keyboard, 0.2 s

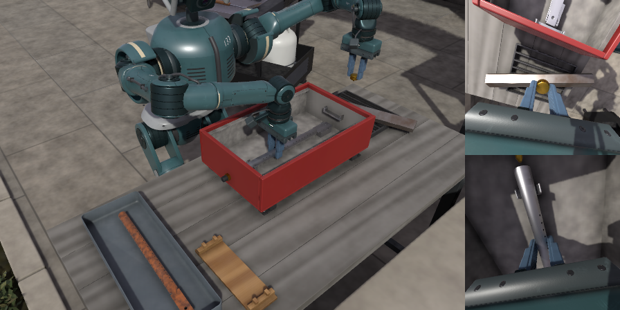R 114 734 933, -1 100 3, -61 -3 79, 21. L 385 608 1174, -1 100 0, -71 -1 71, 24. Base. Camera 799, -1 62 78, 100 2 0

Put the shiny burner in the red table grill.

R> a3 s3 x21 L> x24
